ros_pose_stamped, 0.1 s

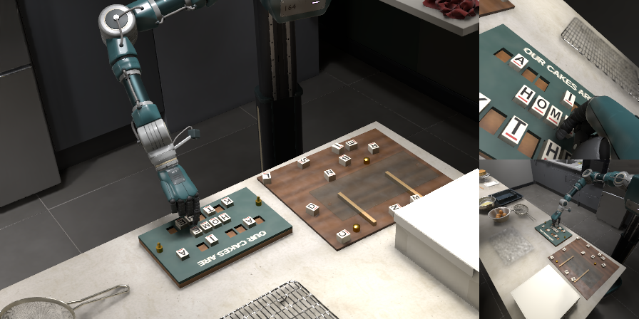R 462 -442 43, 1 1 -100, 96 27 1, 24, tips 15 20 124, 15 74 126, 6 44 67, -10 40 59, -22 41 52. Base. Camera 1990 -693 1268, -80 21 -57, 30 95 -7
pose: {position: {x: 0.4618, y: -0.4423, z: 0.0433}, orientation: {x: 0.606, y: 0.796, z: 0.006, w: 0.002}}
gripper: {position: 0.0241}
thumb: {thumb_x: 0.0147, thumb_y: 0.0197, thumb_z: 0.1244}
index: {index_x: 0.0149, index_y: 0.0739, index_z: 0.1257}
middle: {middle_x: 0.0060, middle_y: 0.0437, middle_z: 0.0674}
ring: {ring_x: -0.0100, ring_y: 0.0401, ring_z: 0.0593}
little: {little_x: -0.0222, little_y: 0.0407, little_z: 0.0523}
base: {forward: 0.0000, left: 0.0000, turn_left: 0.000}

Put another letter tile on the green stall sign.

pose: {position: {x: 0.4593, y: -0.4348, z: 0.0692}, orientation: {x: 0.584, y: 0.811, z: 0.007, w: 0.001}}
gripper: {position: 0.0249}
thumb: {thumb_x: 0.0148, thumb_y: 0.0187, thumb_z: 0.1244}
index: {index_x: 0.0149, index_y: 0.0747, index_z: 0.1257}
middle: {middle_x: 0.0060, middle_y: 0.0437, middle_z: 0.0734}
ring: {ring_x: -0.0101, ring_y: 0.0407, ring_z: 0.0624}
little: {little_x: -0.0212, little_y: 0.0397, little_z: 0.0583}
base: {forward: -0.0002, left: -0.0001, turn_left: 0.000}
